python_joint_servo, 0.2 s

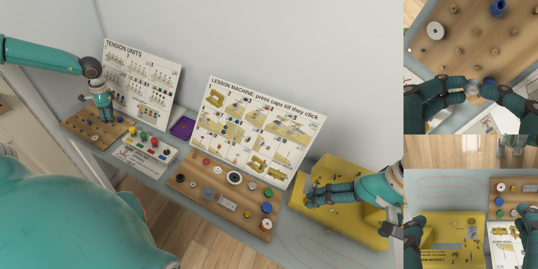R joints -54 104 91 105 -71 101 112, 355 -467 245, 0 0 -100, 0 100 0, 126, tips 0 -75 146, 12 74 147, -12 74 147. L joints 123 90 -117 110 -78 64 76, 454 356 58, -1 -1 -100, 79 62 -1, 16, tips 0 20 130, 12 -13 131, -12 -13 131. Torso joints 423. Base. Camera 78 -225 656, 61 25 -75, 44 -90 6
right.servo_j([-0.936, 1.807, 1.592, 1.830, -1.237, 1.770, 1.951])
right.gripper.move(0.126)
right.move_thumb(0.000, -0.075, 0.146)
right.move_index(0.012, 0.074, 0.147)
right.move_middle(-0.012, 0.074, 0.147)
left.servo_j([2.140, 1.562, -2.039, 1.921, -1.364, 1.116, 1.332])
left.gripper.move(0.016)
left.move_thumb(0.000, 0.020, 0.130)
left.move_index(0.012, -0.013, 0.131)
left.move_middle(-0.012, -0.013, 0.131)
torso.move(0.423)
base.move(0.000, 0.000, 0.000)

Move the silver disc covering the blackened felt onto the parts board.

right.servo_j([-0.936, 1.807, 1.592, 1.830, -1.237, 1.770, 1.950])
left.servo_j([2.074, 1.599, -2.044, 1.848, -1.373, 1.084, 1.209])
left.gripper.move(0.001)
left.move_thumb(0.000, 0.016, 0.128)
left.move_index(0.012, -0.010, 0.130)
left.move_middle(-0.012, -0.011, 0.129)
